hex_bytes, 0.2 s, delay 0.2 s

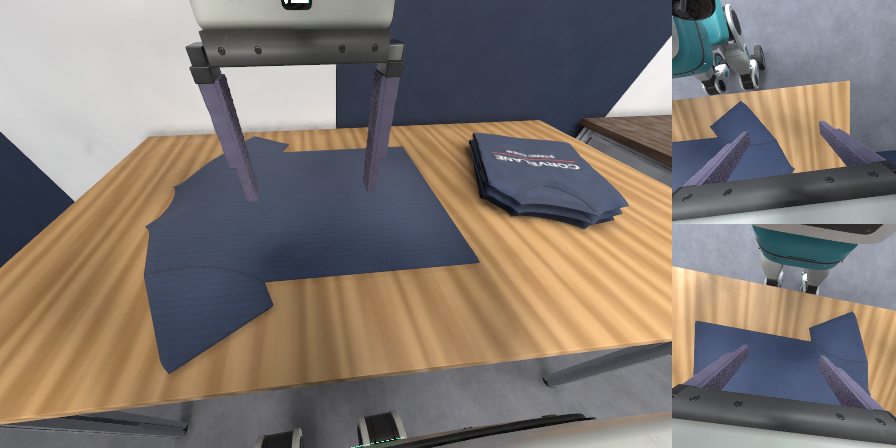R -28 152 220, 0 100 0, -99 0 -14, 128. L -391 136 109, 0 100 0, -99 0 -14, 128. Base. Head -8 45. Camera 368, 0 71 71, 100 0 0

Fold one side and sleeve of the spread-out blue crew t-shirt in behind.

7FD80B80080080080000080680080080080080000081B8007F1800800
